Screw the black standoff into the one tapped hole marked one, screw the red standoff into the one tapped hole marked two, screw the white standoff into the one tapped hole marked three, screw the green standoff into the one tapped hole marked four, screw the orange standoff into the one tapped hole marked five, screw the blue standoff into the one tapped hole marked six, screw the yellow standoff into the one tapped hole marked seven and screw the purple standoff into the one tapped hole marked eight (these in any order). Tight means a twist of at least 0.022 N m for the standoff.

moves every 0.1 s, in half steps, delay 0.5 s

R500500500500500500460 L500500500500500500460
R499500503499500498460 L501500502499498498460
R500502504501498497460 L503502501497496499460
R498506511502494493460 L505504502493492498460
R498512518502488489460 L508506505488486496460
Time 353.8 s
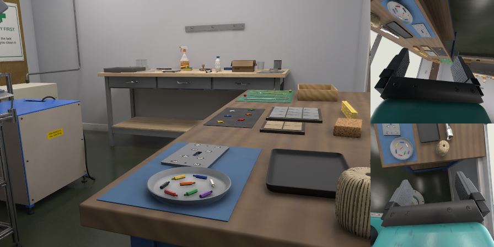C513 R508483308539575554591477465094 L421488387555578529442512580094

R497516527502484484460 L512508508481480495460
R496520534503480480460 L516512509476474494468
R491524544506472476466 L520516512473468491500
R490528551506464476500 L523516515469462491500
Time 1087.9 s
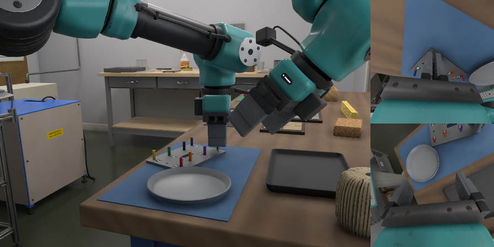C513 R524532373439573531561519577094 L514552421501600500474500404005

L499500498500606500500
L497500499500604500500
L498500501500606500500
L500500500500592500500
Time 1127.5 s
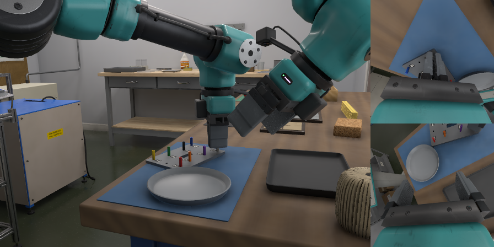C513 R524532373439573531561519577094 L514552421501600500505500400005

L500500500500606500500
L500500500500604500500
L500500500500604500500
L500500500500604500500
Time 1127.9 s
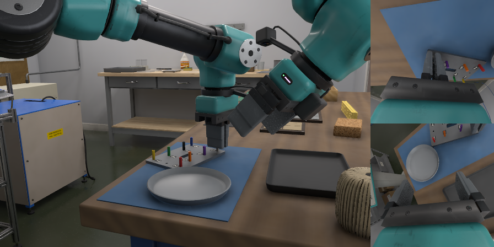C513 R524532373439573531561519577094 L514552421500600500433500426005

L500500500500604500500
L500500500500584500500
L500500500500560500500
L500500500500532500500
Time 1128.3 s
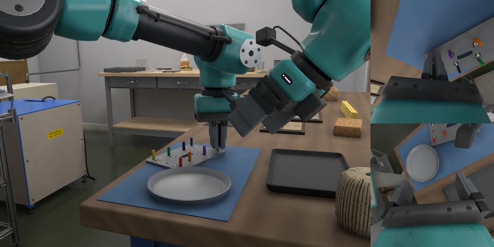C513 R524532373439573531561519577094 L514552421500600500400500497005

L500500500500512500500
hold
hold
L500500500500480500510
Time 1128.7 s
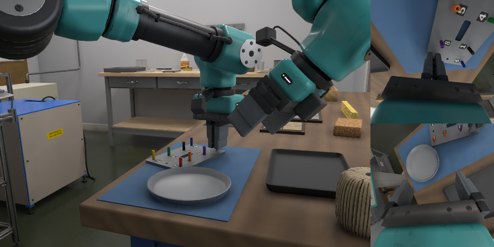C513 R524532373439573531561519577094 L514552421500600500424500565005

L500500500500456500508
L500500500500430500500
L500500500500408500500
L500500500500396500500
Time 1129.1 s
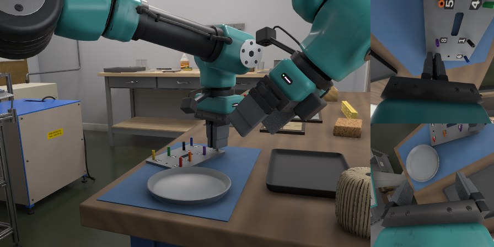C513 R524532373439573531561519577094 L514552421500600500434500575005

L498500501500394500500
L498500501500396500500
L500500500500396500500
L502500499500396500500
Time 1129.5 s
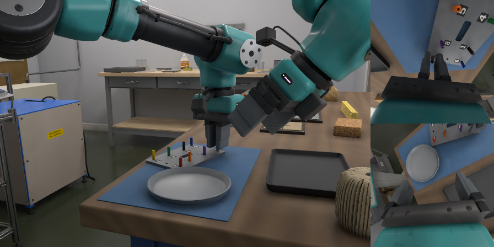C513 R524532373439573531561519577094 L514552421500600500415500552013

L500500500500396500500
L500500500500394500500
L500500500500396500500
L500500500500396500500
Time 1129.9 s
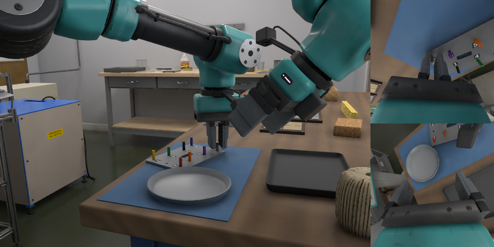C513 R524532373439573531561519577094 L514552421500600500403500475013

L500500500500396500500
L500500500500396500500
L500500500500396500500
L500500500500394500500
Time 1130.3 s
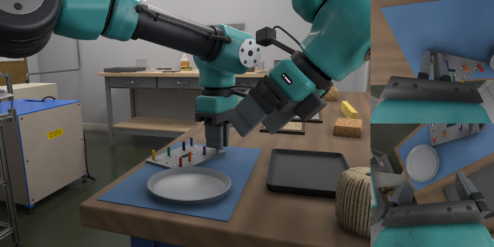C513 R524532373439573531561519577094 L514552421501600500442500419013

L500500500500394500500
L500500500500396500500
L500500500500394500500
L500500500500398500500
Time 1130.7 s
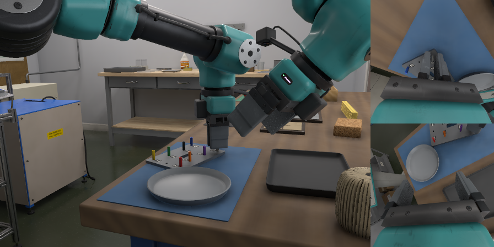C513 R524532373439573531561519577094 L514553421501600500527500404013

L500500500500396500500
L500500500500394500500
L500500500500394500500
L500500500500394500500
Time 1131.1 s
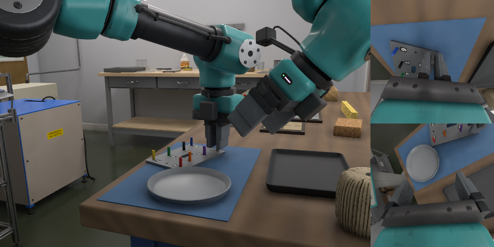C513 R524532373439573531561519577094 L514552421501600500583500444013

L500500500500394500500
L500500500500394500500
L500500500500396500500
L500500500500398500500
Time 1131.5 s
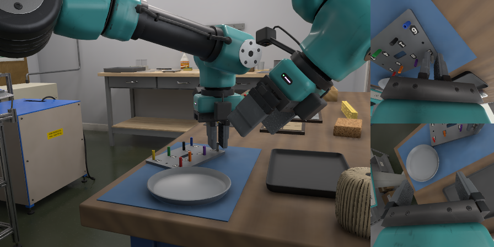C513 R524532373439573531561519577094 L514552421500600500596500529013

L500500500500412500500
L500502500500438500496
L500502500500478500500
L500500500500520500496
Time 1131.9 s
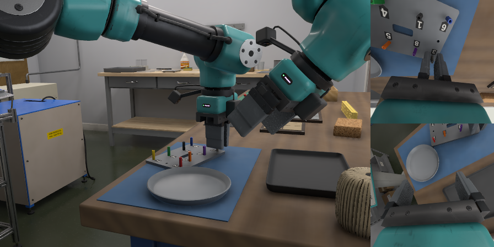C513 R524532373439573531561519577094 L514552421500600500554500584013

L500498500500560500497
L500500500500588500500
L500500500500600500500
L500500500500606500500
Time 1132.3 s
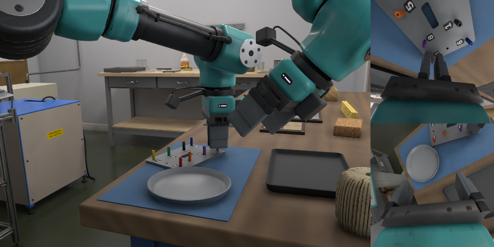C513 R524532373439573531561519577094 L514552421500600500487500599013

L500500500500606500500
L500500500500604500500
L500500500500604500500
L500500500500606500500
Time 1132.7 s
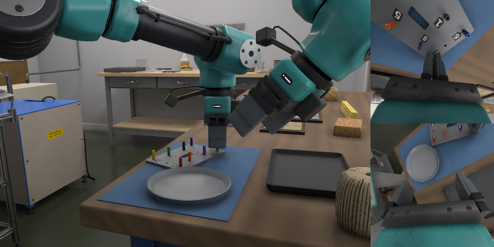C513 R524532373439573531561519577094 L514553421500600500511500599005

L500500500500606500500
L500500500498604501500
L500500500498604501500
L500500500500606500500
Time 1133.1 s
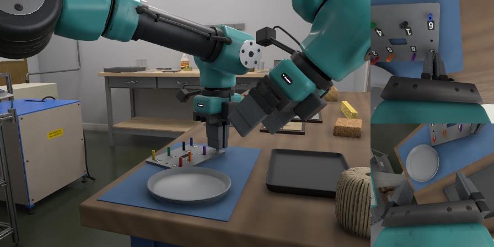C513 R524532373439573531561519577094 L514553421500600501584500554005

L500500500500604500500
L500500500500606500500
L500500500500604500500
L500500500500604500500
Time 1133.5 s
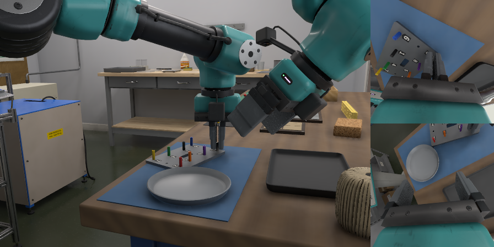C513 R524532373439573531561519577094 L514553421500600501599500486005

L500500500500606500500
L498500501500604500500
L498500501500604500500
L500500500500606500500
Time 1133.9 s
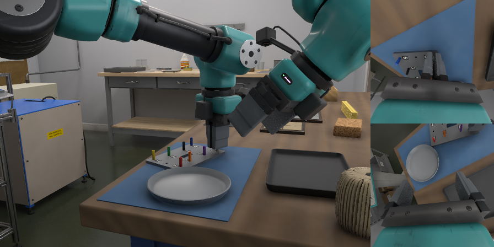C513 R524532373439573531561519577094 L514553421500600500559500419005

L500500500500604500500
L500500500500604500500
L500500500500604500500
L500500500500606500500
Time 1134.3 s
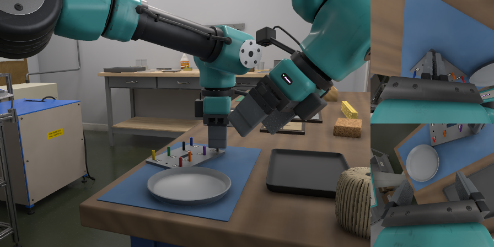C513 R524532373439573531561519577094 L514553421500600500484500401005

L500500500500606500500
L500500500500606500500
L500500500500606500500
L500500500500594500500
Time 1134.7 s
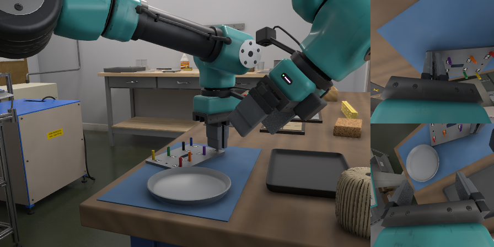C513 R524532373439573531561519577094 L514553421500600500413500451005

L500500500500570500500
L500500500499544498500
L500500500499520498500
L500500500500504500500
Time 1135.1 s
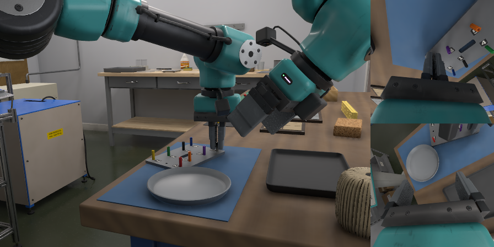C513 R524532373439573531561519577094 L514553421500600500404500528005

hold
hold
L500500500500482500510
L500500500500460500508
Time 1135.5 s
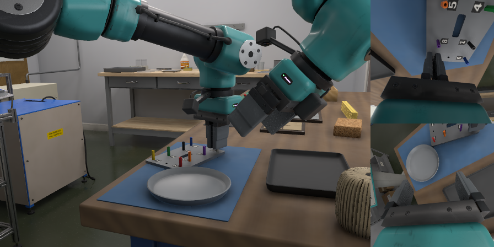C513 R524532373439573531561519577094 L514553421500600500433500574005

L500500500500434500500
L500500500500412500500
L500500500500398500500
L500500500500396500500
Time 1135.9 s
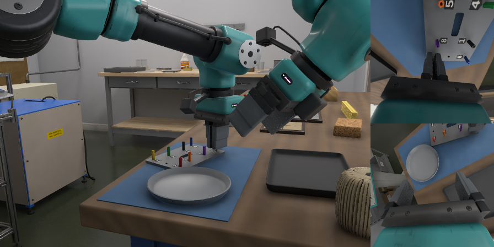C513 R524532373439573531561519577094 L514553421500600500434500575005

L500500500500396500500
L500500500500400500500
L500500500500400500500
L500500500500398500500
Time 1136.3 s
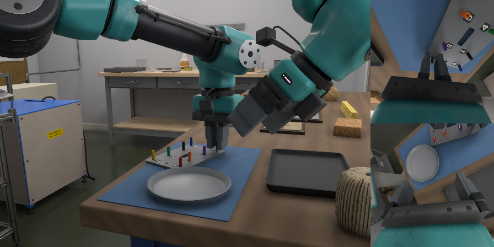C513 R524532373439573531561519577094 L514553421500600500411500546013

L500500500500396500500
L500500500500398500500
L500500500500396500500
L500500500500398500500
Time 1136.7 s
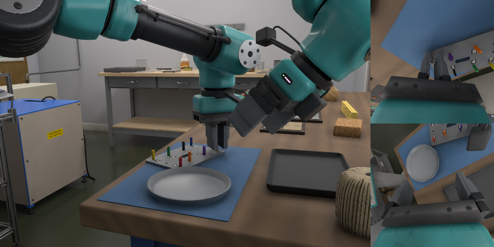C513 R524532373439573531561519577094 L514553421501600500408501461013

L500500500500398500500
L500500500500398500500
L500500500500398500500
L500500500500396500500
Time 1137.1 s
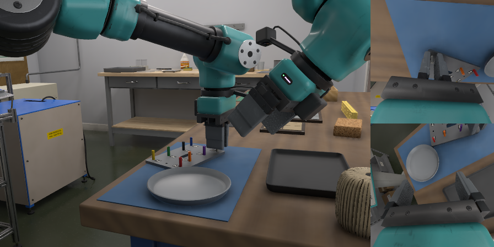C513 R524532373439573531561519577094 L514553421501600500462501407013

L500500500500396500500
L500500500500396500500
L500500500500398500500
L500500500500398500500
